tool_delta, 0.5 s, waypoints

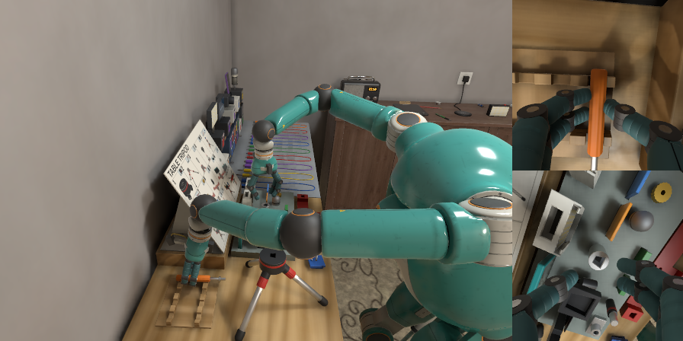R 39 630 1012, 5 100 2, 90 -5 43, 42, tips 0 -30 145, 12 29 147, -12 29 146. L -174 716 708, -22 97 -1, 4 2 100, 11, tips 0 14 144, 12 -14 146, -12 -14 147. Base. Camera 747, 1 47 88, 100 -1 0

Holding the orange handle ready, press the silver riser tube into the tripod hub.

R500500499500500500501t500500500i500500500m500500500 L489482432492496488489t500469481i500526487m500527486 B500500500
